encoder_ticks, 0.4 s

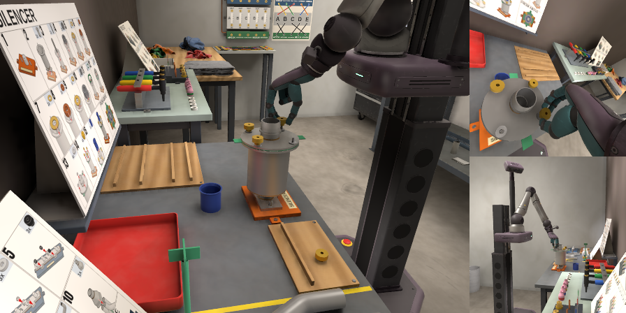R joints -78 39 -38 131 -42 21 128, 367 135 209, 0 0 -100, 74 -67 0, 18, tips 15 30 124, 24 64 125, 6 63 125, -10 43 56, -22 42 51. Torso joints 784. Base. Camera 601 894 469, -14 -90 -42, -99 14 2
1166,2487,1612,3533,1576,2290,3502,18,15,30,124,24,64,125,6,63,125,-10,43,56,-22,42,51,784,0,0,2048

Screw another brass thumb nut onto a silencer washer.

1166,2506,1612,3531,1577,2277,3510,3,16,42,121,23,56,123,6,56,122,-10,42,56,-21,42,51,784,0,0,2048
